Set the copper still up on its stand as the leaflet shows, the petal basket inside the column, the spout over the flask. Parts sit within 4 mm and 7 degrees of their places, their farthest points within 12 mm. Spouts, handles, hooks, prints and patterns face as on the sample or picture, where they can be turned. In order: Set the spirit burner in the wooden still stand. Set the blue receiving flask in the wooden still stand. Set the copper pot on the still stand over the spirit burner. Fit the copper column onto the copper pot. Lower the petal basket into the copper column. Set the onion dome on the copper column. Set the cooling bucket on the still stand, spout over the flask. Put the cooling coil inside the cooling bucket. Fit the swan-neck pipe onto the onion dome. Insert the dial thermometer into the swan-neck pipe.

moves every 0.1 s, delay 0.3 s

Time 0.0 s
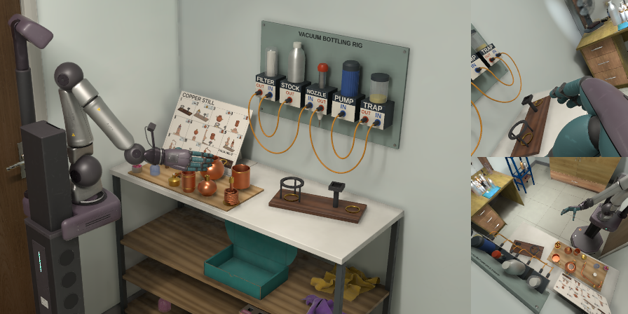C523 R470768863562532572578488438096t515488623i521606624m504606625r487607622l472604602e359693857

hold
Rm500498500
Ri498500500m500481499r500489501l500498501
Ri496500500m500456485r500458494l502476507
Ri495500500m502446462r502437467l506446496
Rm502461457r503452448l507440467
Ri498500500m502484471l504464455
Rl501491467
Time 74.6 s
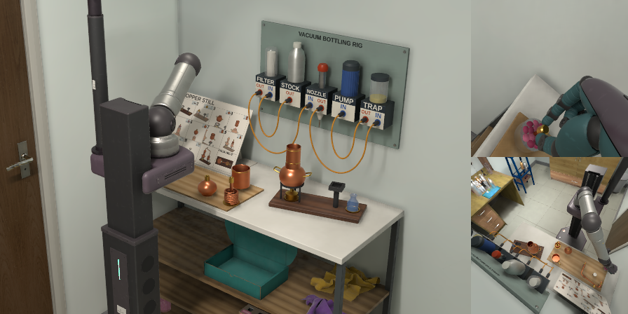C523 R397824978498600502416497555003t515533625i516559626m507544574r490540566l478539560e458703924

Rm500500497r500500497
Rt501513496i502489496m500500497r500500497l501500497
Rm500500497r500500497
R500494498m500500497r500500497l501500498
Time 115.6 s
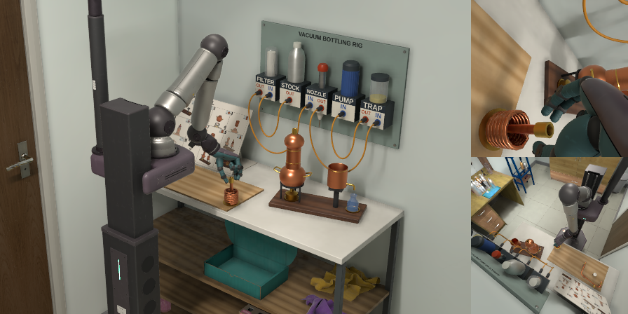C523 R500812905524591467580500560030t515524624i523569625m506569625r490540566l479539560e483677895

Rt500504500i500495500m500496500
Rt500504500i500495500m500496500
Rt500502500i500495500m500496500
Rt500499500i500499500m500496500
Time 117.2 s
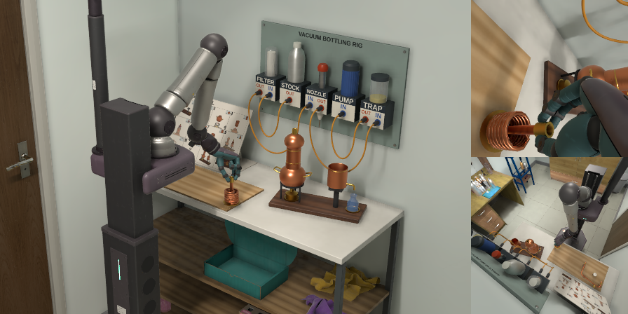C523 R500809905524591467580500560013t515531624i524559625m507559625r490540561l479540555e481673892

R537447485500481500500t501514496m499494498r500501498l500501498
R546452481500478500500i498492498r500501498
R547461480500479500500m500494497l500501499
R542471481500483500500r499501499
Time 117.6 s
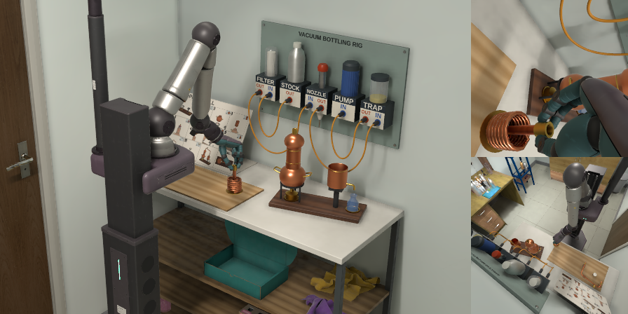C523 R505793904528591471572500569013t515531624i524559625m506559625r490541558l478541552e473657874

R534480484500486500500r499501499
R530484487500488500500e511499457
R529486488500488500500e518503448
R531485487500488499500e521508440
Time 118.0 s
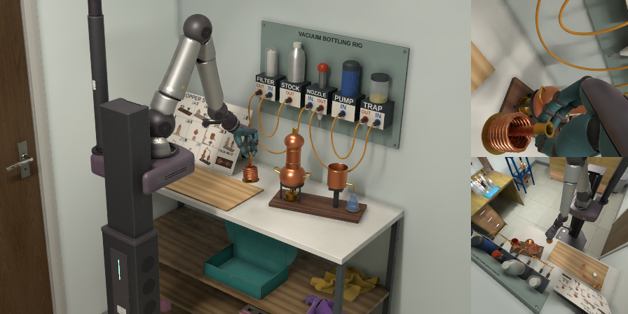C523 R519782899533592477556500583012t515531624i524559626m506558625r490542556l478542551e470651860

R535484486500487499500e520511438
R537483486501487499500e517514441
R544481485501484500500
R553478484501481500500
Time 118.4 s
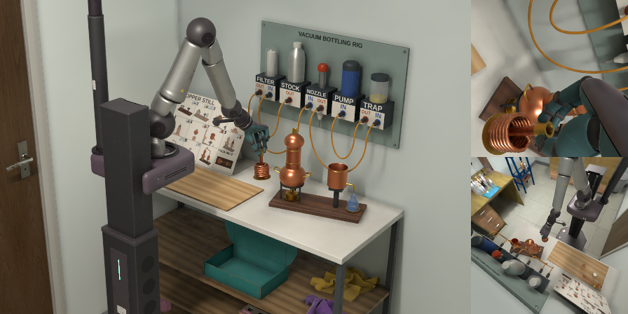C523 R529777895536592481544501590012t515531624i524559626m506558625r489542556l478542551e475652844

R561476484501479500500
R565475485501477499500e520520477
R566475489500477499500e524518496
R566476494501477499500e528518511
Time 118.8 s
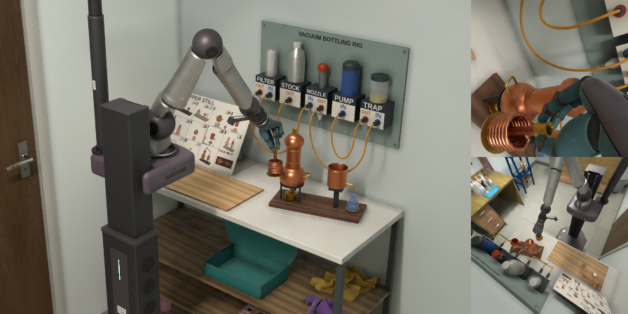C523 R543772891538592488527501596012t515531624i524559626m506558625r489542556l478542551e480657826

R566477500501476500500e535521523
R567479506501476500500e540526532
R566482511500477499500e544533540
R565485514500478499500e547542545
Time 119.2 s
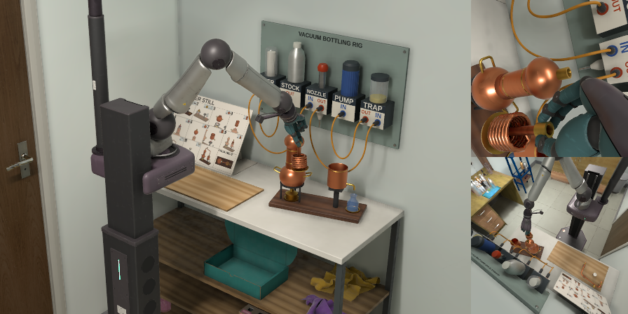C523 R565764888540591499502500600012t515531624i524559626m506558625r489542556l478542551e488663821

R557492514500482499500e543545545
R547500513500487499500e536545541
R531508509e525535532
R516513506e515523523
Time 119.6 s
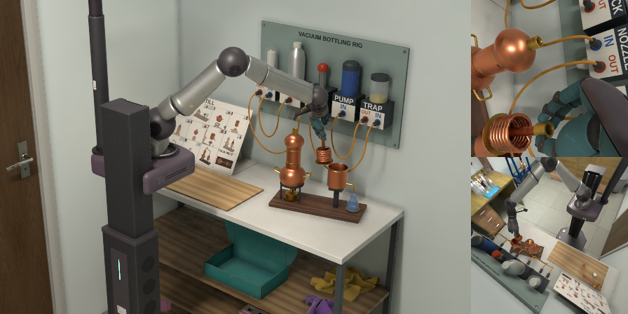C523 R588758891539592510476499597012t515531624i524559626m506558625r489542556l478542551e502673833

R506511502i499491497r500501500e507511514
Re503505507
hold
R499499500500500499500
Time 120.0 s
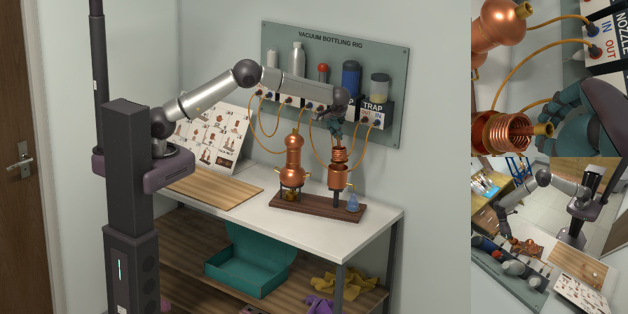C523 R600761894537592515465499593012t515531624i524559626m506558625r489542556l478542551e512686844

hold
hold
R499501500499499502500
R500503500499499505500
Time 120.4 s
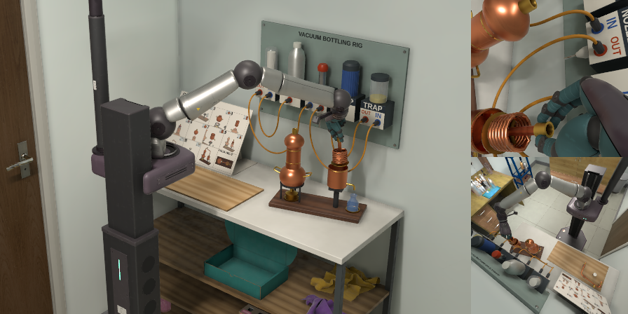C523 R601762894538591515464500593012t515531624i525558626m506558625r490543556l478542551e512687846

R502510500499499506500e511520511
R502516500499499506500
R500523500
R499527500
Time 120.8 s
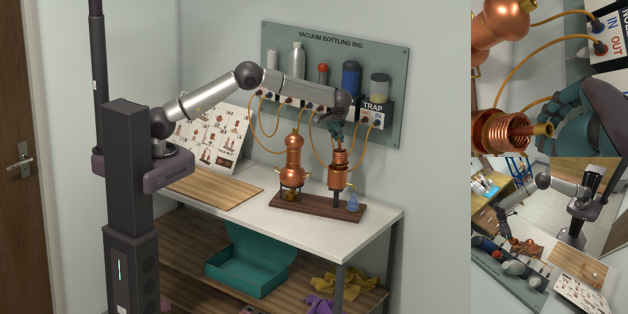C523 R601763894535592514464499593012t515531624i525558626m506558625r490543556l478542551e514690847

R498532499500500501500
R500533500500500501500
R499529500
R498527500
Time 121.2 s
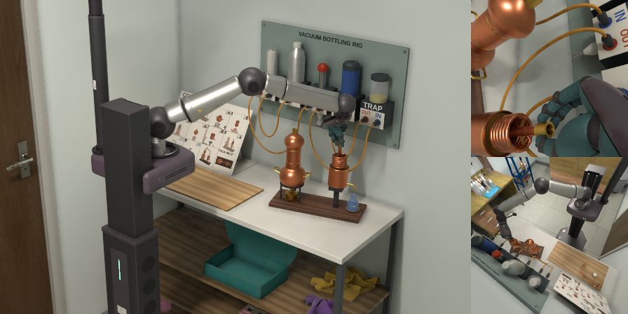C523 R602769894531594514463498593012t515531624i524558626m506558625r490543556l478542551e516694849

R498521500
R498514500
R498507500
hold
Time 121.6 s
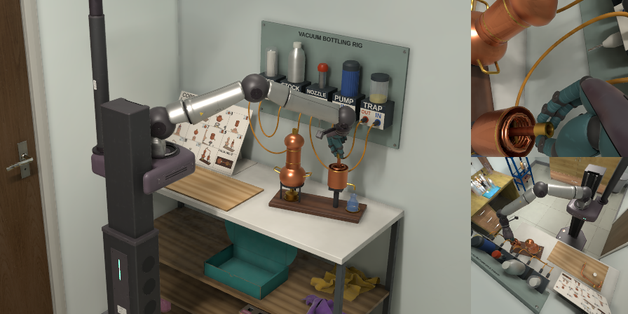C523 R602782894530594514463498593012t515531624i524558626m506559625r490543556l478542551e519701850

hold
hold
Rt501507498i499495498m500497499
Rt501500500i500500501m500499500
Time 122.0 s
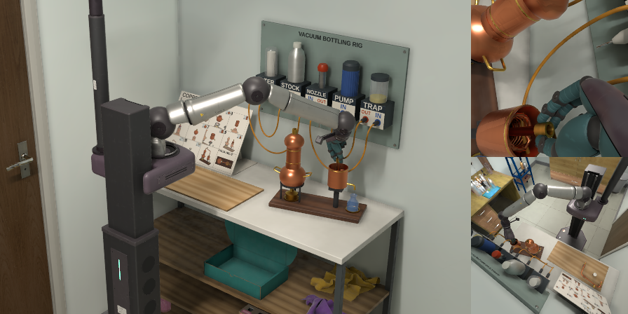C523 R602784895530594514463498593012t515531624i524558626m506558625r490543556l478542551e519702850

Rt500498500i500502500m500502500
Rt500496500i500504500m500504500
Rt500491500i500514499m500511500r500499502l500499501
Ri499512499m500510500r500500504l501498505
Rt500497500i499507500r500499504l500499503
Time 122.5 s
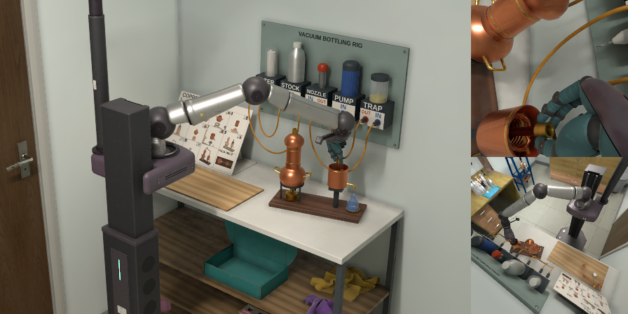C523 R602784895530594514463498593016t515529624i525560626m506560625r490543556l478542551e519702850

Rr501497504l501498503
Rr500497504l501498503
Ri500499500r500499505
R499494500
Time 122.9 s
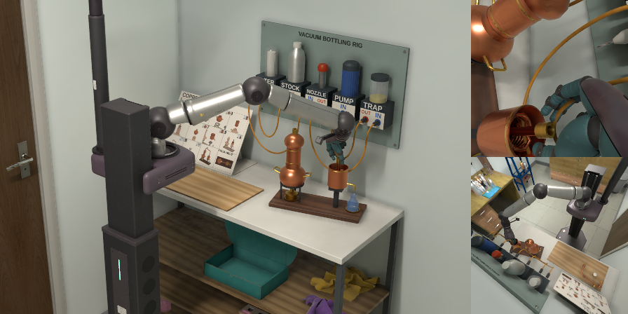C523 R602785895530594514463498593034t515522624i524572625m506570625r490542560l478540555e519702850

R499486500l500500501
R496473500l500500501
R490460500500501500500e488471497
R479452500500503501500l500501501e479455495
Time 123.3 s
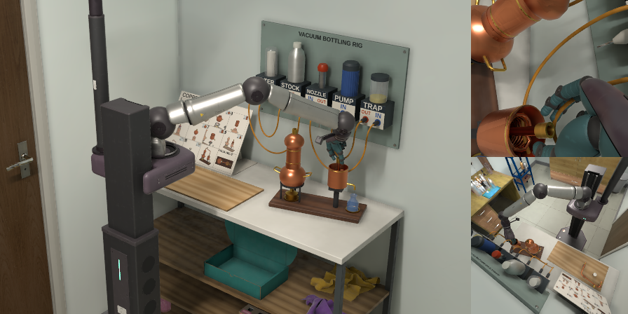C523 R602784895530594514463498593033t515522624i524571626m506571625r490540565l479538558e519702850

R464451499499506502500e469440494
R450457500499508502500
R439465501499510503500
R433474501499511503500
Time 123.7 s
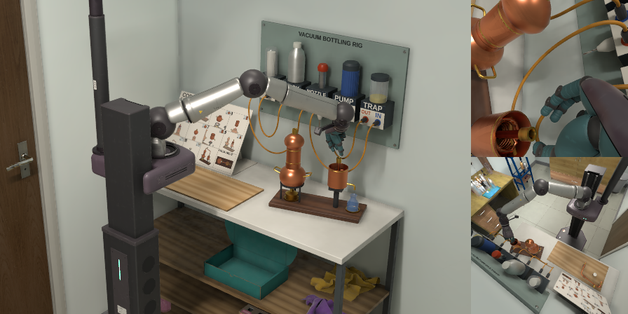C523 R600774895530594514464498593033t515522624i524571626m506571625r490540566l478538559e516694849

R430481500499511503500
R429487501499511503500
R428491503499511504500e447459497
R429495508499511504500e449466498
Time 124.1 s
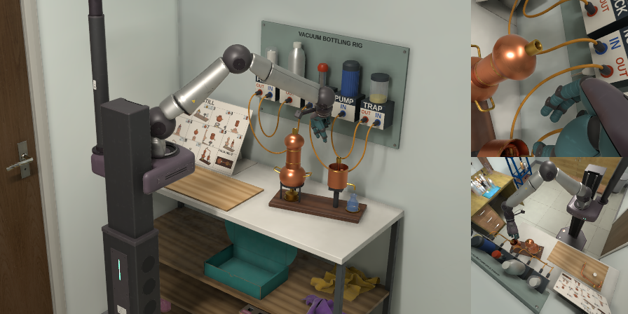C523 R579760895529595509476498597033t515522624i524571626m506571625r490540566l478539559e496667848

R430498513499511504500e451471500
R431501519499511504500e454476503
R433504524499511504500
R435507528500511504500
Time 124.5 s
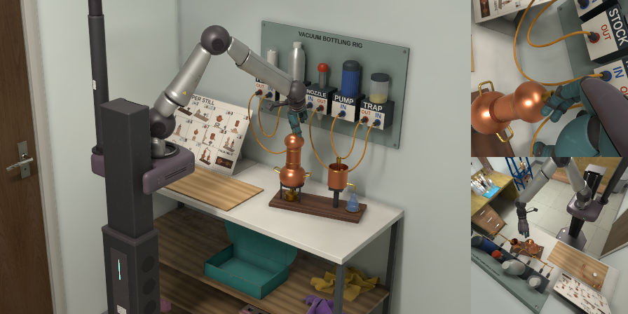C523 R559757896527596505487498599033t515522624i524571626m506571625r490540566l478539559e483656847

R437509532500511504500
R440510534500511503500
R442512537500511503500
R444513539500511503500
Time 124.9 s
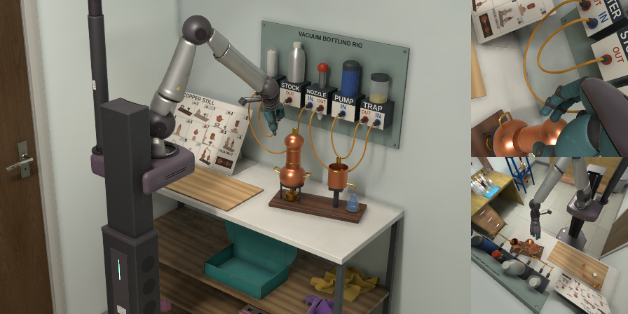C523 R534759905523597501502499600033t515522624i524571626m506571625r490540566l478539559e466648849

R445514542500511504500
R447516543501511504500
R448517545501512503500e512506512
R450518545501512503500e526510512
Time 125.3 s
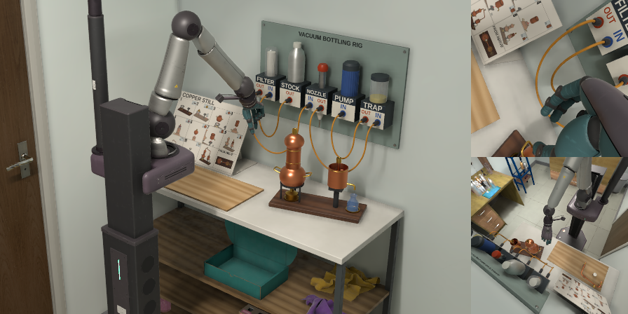C523 R515763918519598498515499599033t515522624i524571626m506571625r490540566l478539559e460647853

R451517546501511503500e532514517
R453516548501511503500e532517527
R454516549502511503500
R454518549502511503500
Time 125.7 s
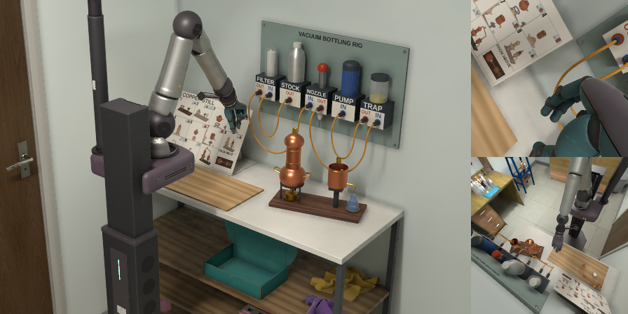C523 R500768931515599496526499596033t515522624i524571626m506571625r490540566l478539559e463648856

R455520549502511503500
R455521549502511503500
R456523548501512503500
R456525547502512503500
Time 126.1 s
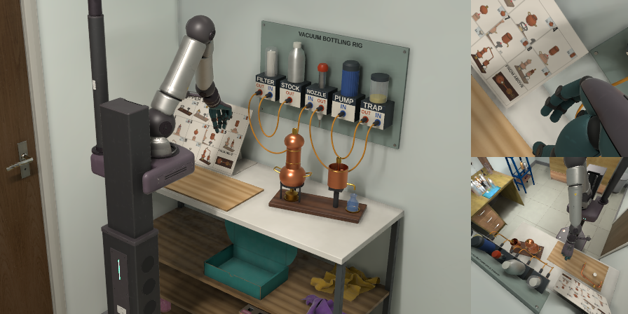C523 R483775950511599496540499592033t515522624i524571626m506571625r490540566l478539559e475657871

R456527547502511503500
R457529546502511503500
R458531545502511502500
R460535543502511502500
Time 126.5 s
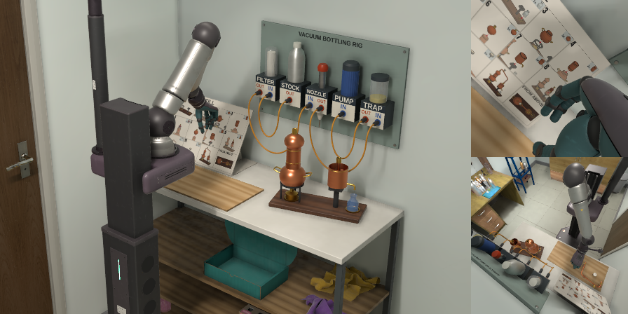C523 R469783966506600496552500586033t515522624i524571626m506571625r490540566l478539559e476668890

R462539541502511502500e480549550
R465544538502511502500e479553546
R468549534502510502500e477555542
R474552527502508502500e477553536
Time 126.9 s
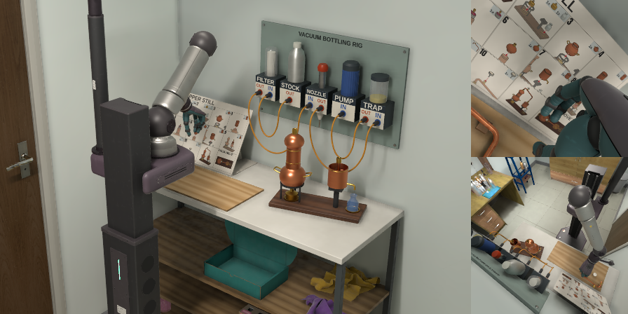C523 R456793980504600497561500579033t515522624i524571626m506571625r490540566l478539559e472678904

R481554519502505501500e480551530
R489549511
R494538505
R498525501
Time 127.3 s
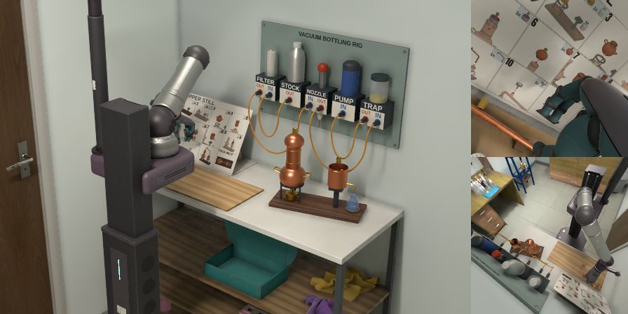C523 R445808992501600498570501572033t515522624i524571626m506571625r490540566l478539559e465696918

hold
hold
hold
hold
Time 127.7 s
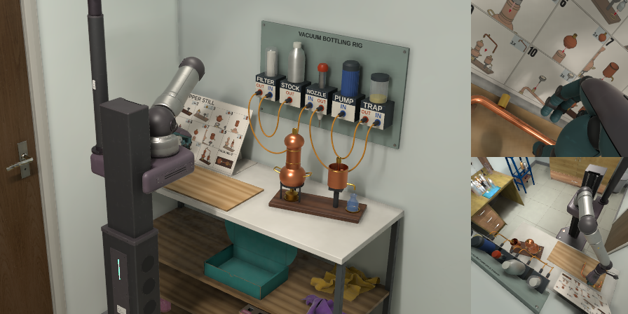C523 R442823996501600499571500570033t515522624i524571626m506571625r490540566l478539559e461707924

R501505500501501501500t500501500i500499500
R502511501t501506499i500497499m500499500
R503518501t500503500i500497500m500497501
R502522500500501500500t500505499i500497500m500498500
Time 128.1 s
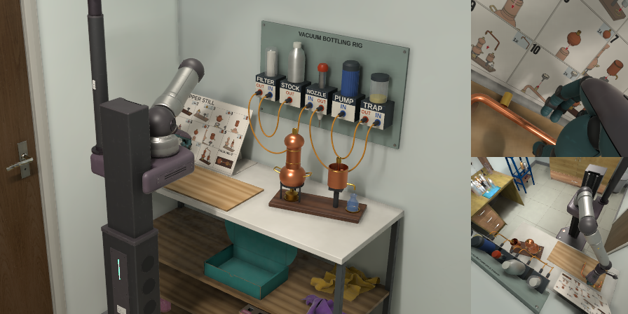C523 R442824996500600500571500570033t515523624i524571626m506571625r490540566l478539559e460708925

R501522499t500499500i500499500
R500518499t500499500
R500511499i500501500
hold
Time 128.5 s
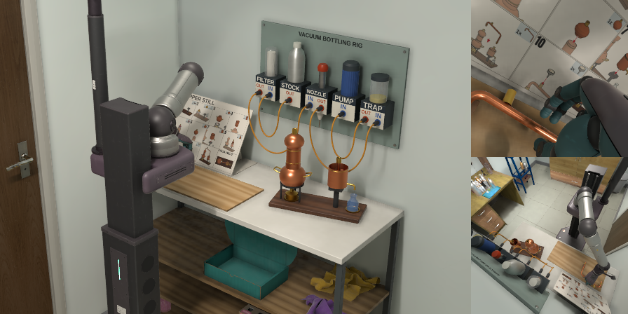C523 R443831996500600500572500569025t515527624i524567625m506568625r490540566l478539559e460714926

hold
hold
hold
Rt500504500i500495500m500496500
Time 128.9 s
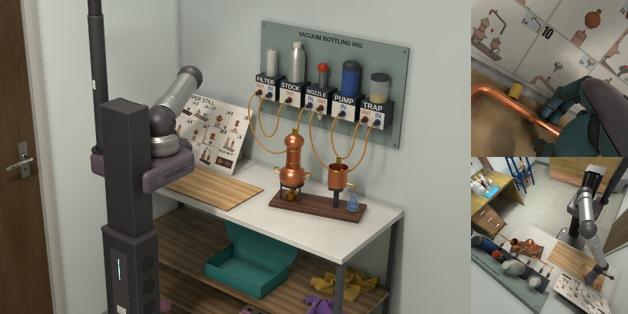C523 R443834996500600500572500569027t515526624i524568625m506568625r490540566l478539559e459716927

hold
Rt500504500i500495500m500496500
Rt500503500i500495500m500496500
Rt500503500i500495500m500496500
Rt500503500i500495500m500496500
Rt500503500i500495500m500496500
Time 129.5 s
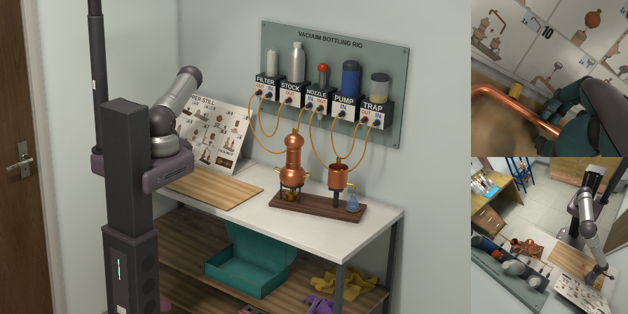C523 R443834996500600500572500569019t515530624i524563625m506564625r490540566l478539559e459716927

Rt500503500i500499499m500496500
Rt500503500i500500499m500496500
Rt500504500i500501500m500496500
Rt500504500m500501500
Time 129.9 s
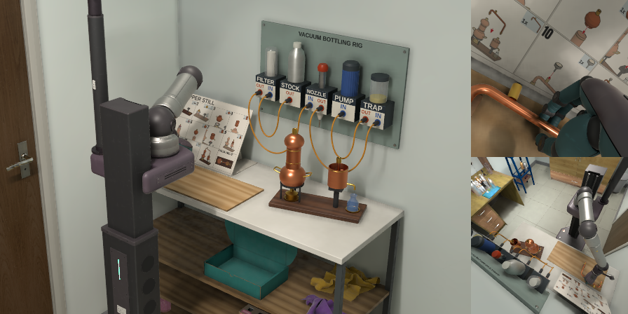C523 R443834996500600500572500569009t515534624i524557626m506559625r490540566l478539559e459716927

Rt500501499m500499499
Rt500504498i499498499m500497498r500500498l501500498
Rr500500497
Rt500505499i499497499m500496499r500500497l501500497
Rr500500497
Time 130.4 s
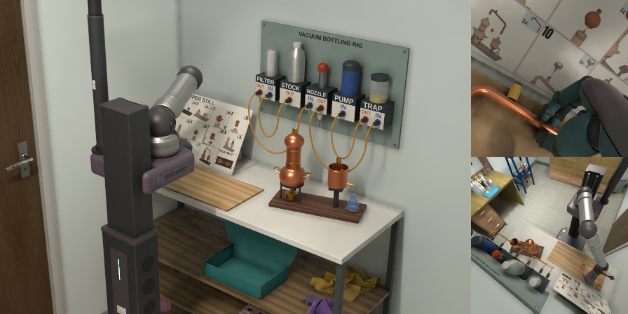C523 R443834996500600500572500569006t515536624i524557625m506557625r490540565l479539558e459716927

Ri500498500r500500497l500500498
Rl500501498
R500495498m499496498r500501498
R500489498e504495498
R499479498501500499500e504487496
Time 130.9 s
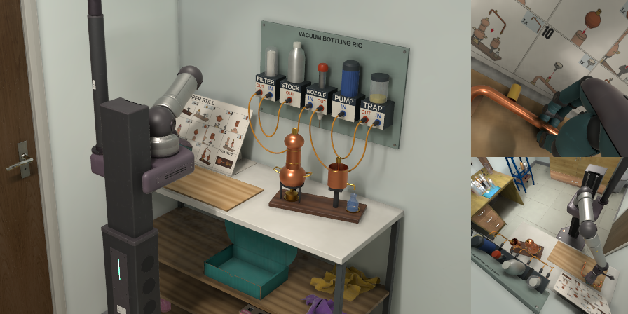C523 R443834996500600500572500569005t515537624i523557625m507556625r490540561l479539555e459716927

R498468496502500498500t501506498m500496499r500501499l500501499
R493457490504500496500
R487449482506500494500m500498499
R481445475508500492500i500498499
